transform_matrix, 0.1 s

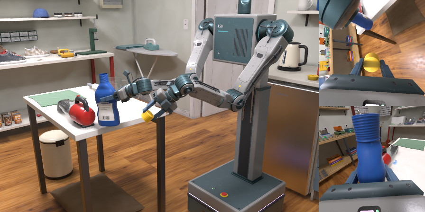R 836 -214 971, 61 -73 -31, -77 -64 0, 66. L 754 37 933, 53 -52 -67, -64 27 -72, 48. Camera 1520 1070 1389, -59 -74 -31, -78 63 -1
right matrix: 0.200 -0.768 0.608 0.836 -0.234 -0.640 -0.732 -0.214 0.951 0.004 -0.308 0.971; gripper: 0.066
left matrix: -0.552 -0.640 0.534 0.754 -0.812 0.266 -0.520 0.037 0.190 -0.721 -0.667 0.933; gripper: 0.048

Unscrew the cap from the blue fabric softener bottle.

right matrix: 0.178 -0.880 0.440 0.799 -0.299 -0.474 -0.828 -0.255 0.937 0.016 -0.348 0.987; gripper: 0.055
left matrix: -0.698 -0.488 0.524 0.744 -0.708 0.365 -0.604 0.036 0.104 -0.793 -0.600 0.926; gripper: 0.038
